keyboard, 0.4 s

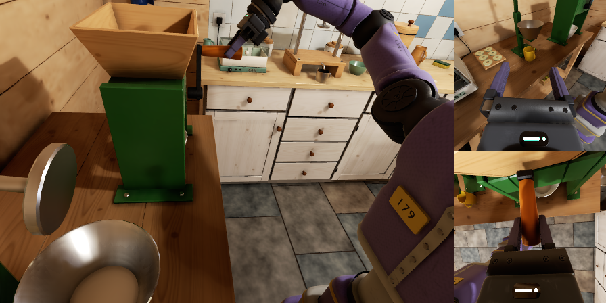R 20 181 609, -61 77 -19, -11 16 98, 28. L 210 260 -114, -80 7 59, 60 17 78, 68. Camera 521, 6 62 78, 100 -9 0

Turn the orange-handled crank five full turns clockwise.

R> a2 f3 w14 x28
